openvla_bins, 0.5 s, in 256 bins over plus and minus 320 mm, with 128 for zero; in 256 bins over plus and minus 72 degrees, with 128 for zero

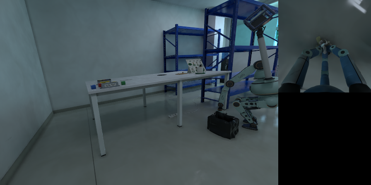R 1291 434 1889, 1 97 24, -94 9 -34, 3, tips 0 -8 149, 8 7 148, -8 6 148. Base. Camera 947, -7 -97 -22

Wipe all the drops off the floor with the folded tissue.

142 126 135 129 136 127 0 128 128 128 128 128 128 128 128 128 128 128 128
